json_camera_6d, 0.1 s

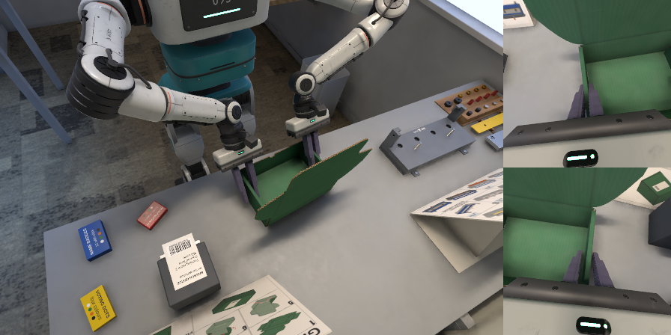R -4 84 804, 23 86 45, -86 40 -32, 26. L 202 -12 873, 24 86 44, -86 40 -32, 9. Base. Camera 749, 6 -55 -83
{"right": {"position": [-0.004, 0.084, 0.804], "rotation": [0.454, 0.314, -0.834, -0.860, 0.397, -0.319], "gripper": 0.026}, "left": {"position": [0.202, -0.012, 0.873], "rotation": [0.455, 0.302, -0.838, -0.857, 0.403, -0.320], "gripper": 0.009}, "base": [0.000, 0.000, 0.000]}

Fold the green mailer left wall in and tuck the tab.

{"right": {"position": [-0.004, 0.085, 0.803], "rotation": [0.452, 0.316, -0.834, -0.862, 0.393, -0.318], "gripper": 0.026}, "left": {"position": [0.202, -0.010, 0.881], "rotation": [0.453, 0.321, -0.832, -0.862, 0.395, -0.317], "gripper": 0.006}, "base": [0.000, 0.000, 0.000]}
